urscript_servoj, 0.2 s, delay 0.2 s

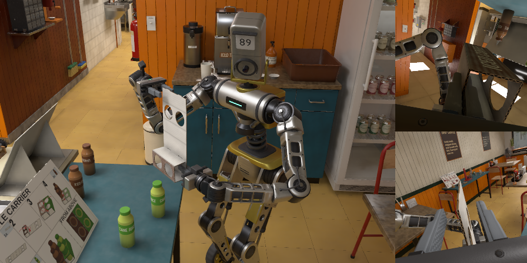R joints 53 19 -5 106 -76 79 -23, 427 -68 1262, 5 100 0, 100 -5 0, 45. L joints 36 40 -45 93 -41 57 96, 433 39 989, -5 -100 -1, 100 -5 0, 2. Torso joints 409. Base. Camera 1194 1021 1744, -58 -68 -44, -76 65 1
servoj([0.9202, 0.3283, -0.0796, 1.8537, -1.3195, 1.3869, -0.3928]) # right
rq_move(151) # right
servoj([0.6307, 0.6967, -0.7934, 1.6304, -0.7240, 1.0015, 1.6749]) # left
rq_move(250) # left
set_torso([0.409])
set_base([0.000, 0.000, 0.0000])

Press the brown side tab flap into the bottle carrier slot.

servoj([0.9245, 0.3152, -0.0989, 1.8576, -1.3366, 1.3700, -0.3889]) # right
servoj([0.6306, 0.6970, -0.7935, 1.6306, -0.7231, 1.0012, 1.6755]) # left
rq_move(255) # left
set_base([0.000, 0.000, 0.0001])
